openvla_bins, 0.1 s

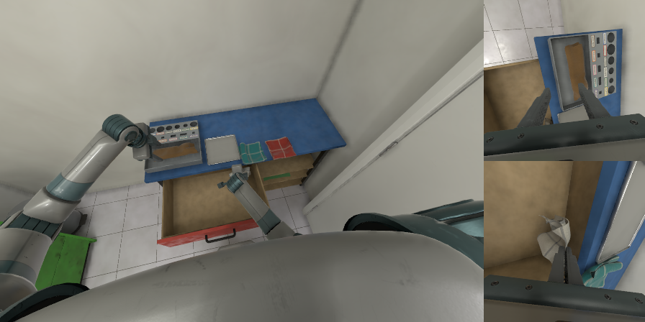R -8 64 981, 5 -13 99, -16 -98 -12, 3. L -370 -41 758, -6 20 98, -19 -96 19, 63. Base. Head -12 58. Camera 1607, 0 -53 -85

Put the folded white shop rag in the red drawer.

128 130 131 128 128 128 0 128 128 128 128 128 128 126 128 128 128 128 128
